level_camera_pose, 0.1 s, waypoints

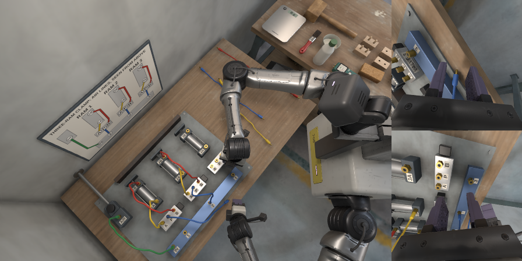R 145 990 190, -1 100 -3, 94 0 -33, 36. L 181 1116 8, 10 84 53, -5 53 -84, 36. Base. Camera 1170, 0 95 31, 100 0 0
R536748298499600497594500467036 L545779252510584553495553416036 B500500500

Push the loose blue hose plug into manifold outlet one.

R536748297498600496594500467036 L544780252510587549494549413036
